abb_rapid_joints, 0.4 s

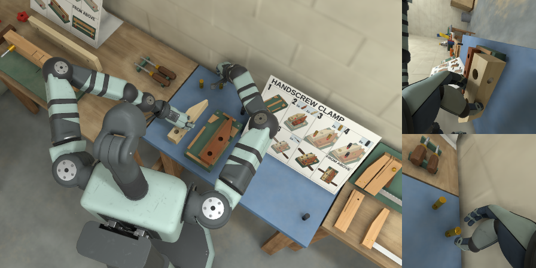R joints 98 20 67 64 38 -5 -72, 662 -91 926, 1 0 -100, 84 54 1, 38, tips 13 14 104, 20 64 105, 5 64 105, -8 34 56. L joints 115 32 49 123 7 3 -122, 415 -12 954, 44 -22 -87, 32 94 -7, 34, tips 13 -15 104, 20 -62 105, 5 -62 105, -8 -36 47. Torso joints 749. Base. Camera -152 -245 2215, 39 12 -91, 29 -96 0
T_ROB_R: MoveAbsJ [97.6,20.2,67.2,63.6,38.1,-4.8,-71.9], vmax, fine, tool0;
T_ROB_R: g_MoveTo 37.5;
T_ROB_R: Set_thumb [12.6,14.1,104.2];
T_ROB_R: Set_index [19.8,64.1,105.5];
T_ROB_R: Set_middle [5.0,64.4,105.3];
T_ROB_R: Set_ring [-8.3,33.8,56.0];
T_ROB_L: MoveAbsJ [115.4,31.6,48.8,123.5,7.1,2.8,-122.3], vmax, fine, tool0;
T_ROB_L: g_MoveTo 34.5;
T_ROB_L: Set_thumb [13.2,-15.2,104.4];
T_ROB_L: Set_index [19.9,-62.3,105.4];
T_ROB_L: Set_middle [4.8,-62.3,105.3];
T_ROB_L: Set_ring [-8.2,-35.6,46.7];
Set_torso [748.8];
Set_base [0.0,0.0,0.0];

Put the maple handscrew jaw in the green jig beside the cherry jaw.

T_ROB_R: g_MoveTo 37.8;
T_ROB_R: Set_thumb [12.8,13.5,105.0];
T_ROB_R: Set_index [19.7,64.2,105.9];
T_ROB_R: Set_middle [5.0,64.6,105.3];
T_ROB_R: Set_ring [-8.3,33.8,56.1];
T_ROB_L: MoveAbsJ [111.2,20.6,53.7,120.7,3.7,10.1,-117.1], vmax, fine, tool0;
T_ROB_L: g_MoveTo 19.8;
T_ROB_L: Set_thumb [14.8,-38.1,98.7];
T_ROB_L: Set_index [18.8,-50.5,103.0];
T_ROB_L: Set_middle [4.5,-50.7,101.8];
T_ROB_L: Set_ring [-8.2,-35.6,46.6];
Set_base [-0.1,0.1,0.0];
